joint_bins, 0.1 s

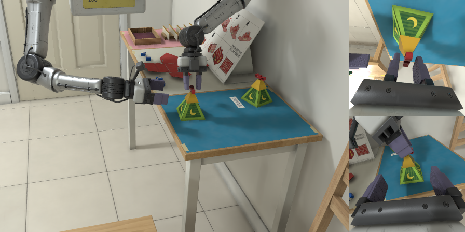R joints 34 15 -58 88 103 -31 113, 488 118 95, 12 98 -14, 99 -12 0, 94. L joints 97 48 -125 118 53 -55 -102, 500 225 113, 40 -5 -91, 13 99 0, 30. Torso joints 334. Camera 1683 -221 739, -82 26 -51, 28 96 4

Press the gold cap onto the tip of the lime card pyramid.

128 128 128 127 129 128 127 254 135 129 128 131 135 126 125 83 129
